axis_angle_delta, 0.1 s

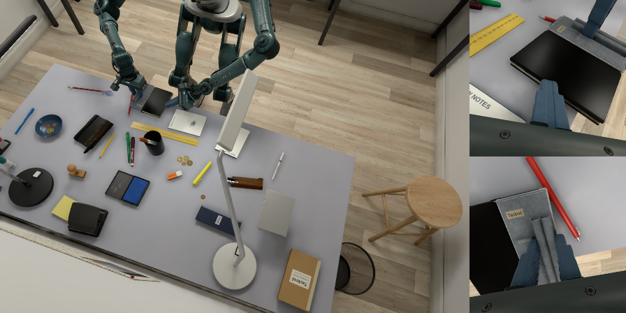R 541 -139 37, 0 1 -100, -3 -100 -1, 21. L 538 10 21, 38 -77 -51, -90 -44 -2, 0. Base. Camera 1178 477 1111, -41 -8 -91, -31 95 5

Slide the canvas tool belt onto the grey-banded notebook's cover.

right position: -0.1 0.8 0.1; rotation: 0.92 0.01 0.40 1.2; gripper: 1.8
left position: -0.1 -0.5 0.0; rotation: -0.72 0.01 -0.70 0.5
base: 0.0 0.0 0.0
